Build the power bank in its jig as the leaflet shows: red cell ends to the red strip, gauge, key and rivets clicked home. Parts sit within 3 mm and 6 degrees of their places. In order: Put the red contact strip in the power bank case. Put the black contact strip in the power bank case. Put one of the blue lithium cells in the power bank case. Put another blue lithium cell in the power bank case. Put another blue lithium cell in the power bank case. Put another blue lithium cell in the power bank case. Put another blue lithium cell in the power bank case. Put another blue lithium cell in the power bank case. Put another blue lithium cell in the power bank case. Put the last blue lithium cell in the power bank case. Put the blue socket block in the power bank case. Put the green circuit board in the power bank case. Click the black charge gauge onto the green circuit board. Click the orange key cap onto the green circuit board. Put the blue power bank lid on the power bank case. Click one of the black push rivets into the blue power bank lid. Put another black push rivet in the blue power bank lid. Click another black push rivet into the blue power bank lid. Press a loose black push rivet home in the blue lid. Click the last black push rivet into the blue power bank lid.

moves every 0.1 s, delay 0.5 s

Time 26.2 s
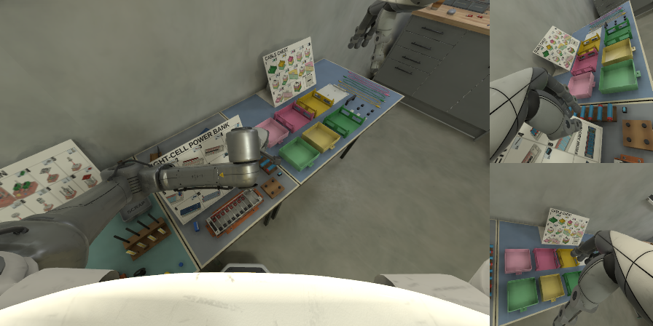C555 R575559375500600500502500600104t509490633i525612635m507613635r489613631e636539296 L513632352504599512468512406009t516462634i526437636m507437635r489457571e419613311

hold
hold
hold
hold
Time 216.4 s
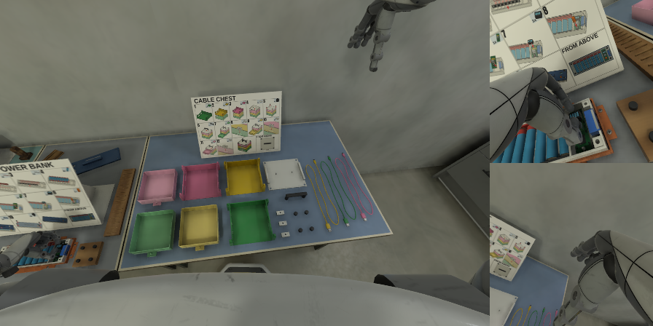C555 R575559376500600500502500600104t509490633i525612635m506613635r489613631e635540297 L321691287517598507524503403003t517463622i519435623m507453571r489455563e370607201

L502485500496500510500m500500501
L503488500495500511500
L503491500496500510500
L502495500498500507500
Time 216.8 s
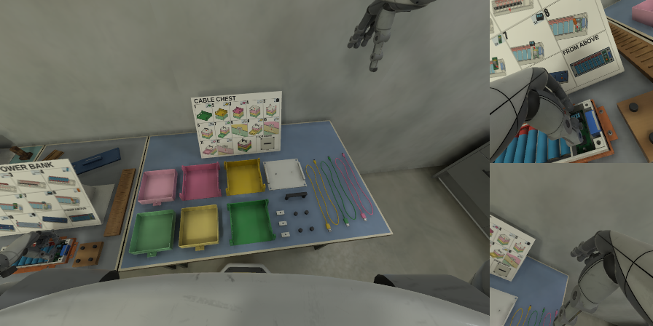C555 R575559376500600500502500600104t509490633i525612635m506613635r489613631e636540296 L321690287517598507524503403004t517464622i519434624m507453579r489456570e370606200

L501498500
hold
hold
L500502499500500499500t500499500i500501500
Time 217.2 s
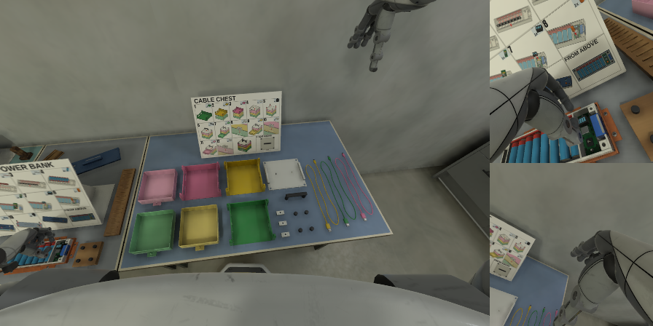C555 R575559376500600500502500600104t509490633i525612635m506613635r489613631e636540297 L321685288506600502524501403004t517464622i519434624m507453580r489457571e370603196

L500504499t501496500i500505500
L501504499
L501504499t500495500i500505500
L501504499t501496500i501505500
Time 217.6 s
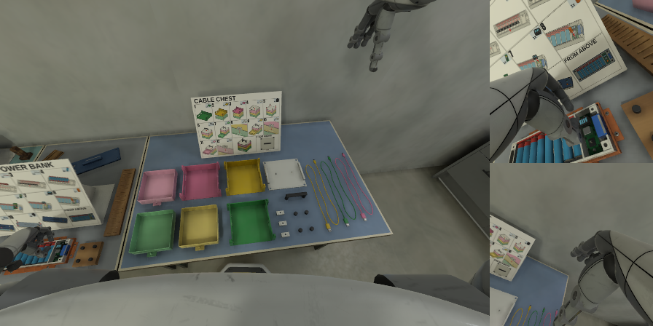C555 R575559376500600500502500600104t509490633i525612635m506613635r489613631e636540297 L321683288499600500524500403004t517464622i519434624m507453580r489457571e371604194

L500504499t501496500i501505500
L500505499t501496500i501505500
L501507499i500502499
L501507499t501494498i501506497m500500498r500500498
